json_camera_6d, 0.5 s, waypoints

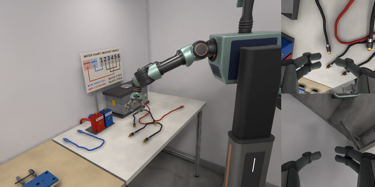R 815 0 1469, 7 75 66, -99 11 -1, 30, tips 0 -24 129, 12 23 130, -12 23 131. L -38 135 1384, -10 99 6, 98 11 -16, 30, tips 0 24 130, 12 -23 130, -12 -23 130. Base. Camera 689, -6 -94 -34
{"right": {"position": [0.815, 0.000, 1.469], "rotation": [0.082, 0.655, -0.751, -0.994, 0.107, -0.015], "gripper": 0.030, "thumb": [0.000, -0.024, 0.129], "index": [0.012, 0.023, 0.130], "middle": [-0.012, 0.023, 0.131]}, "left": {"position": [-0.038, 0.135, 1.384], "rotation": [0.162, -0.048, 0.986, 0.982, 0.107, -0.157], "gripper": 0.030, "thumb": [0.000, 0.024, 0.130], "index": [0.012, -0.023, 0.130], "middle": [-0.012, -0.023, 0.130]}, "base": [0.000, 0.000, 0.000]}

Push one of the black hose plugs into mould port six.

{"right": {"position": [0.815, 0.001, 1.469], "rotation": [0.082, 0.655, -0.751, -0.994, 0.107, -0.014], "gripper": 0.030, "thumb": [0.000, -0.024, 0.129], "index": [0.012, 0.023, 0.130], "middle": [-0.012, 0.023, 0.131]}, "left": {"position": [-0.048, 0.201, 1.383], "rotation": [0.078, 0.000, 0.997, 0.995, 0.069, -0.078], "gripper": 0.030, "thumb": [0.000, 0.025, 0.129], "index": [0.012, -0.023, 0.131], "middle": [-0.012, -0.023, 0.131]}, "base": [0.000, 0.000, 0.000]}
